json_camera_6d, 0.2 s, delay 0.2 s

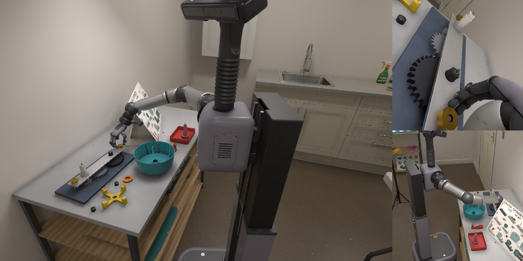R -401 76 1131, -4 88 47, -71 31 -63, 30, tips 13 18 104, 20 60 105, 6 60 105, -8 34 55. Base. Camera 688, 3 -88 -47
{"arm": {"position": [-0.401, 0.076, 1.131], "rotation": [0.703, 0.355, -0.616, -0.710, 0.307, -0.634], "gripper": 0.030, "thumb": [0.013, 0.018, 0.104], "index": [0.020, 0.060, 0.105], "middle": [0.006, 0.060, 0.105], "ring": [-0.008, 0.034, 0.055]}, "base": [0.000, 0.000, 0.000]}

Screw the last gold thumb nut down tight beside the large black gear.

{"arm": {"position": [-0.401, 0.076, 1.131], "rotation": [0.702, 0.355, -0.617, -0.711, 0.307, -0.633], "gripper": 0.006, "thumb": [0.014, 0.036, 0.100], "index": [0.019, 0.049, 0.103], "middle": [0.005, 0.049, 0.102], "ring": [-0.008, 0.034, 0.054]}, "base": [0.000, 0.000, 0.000]}
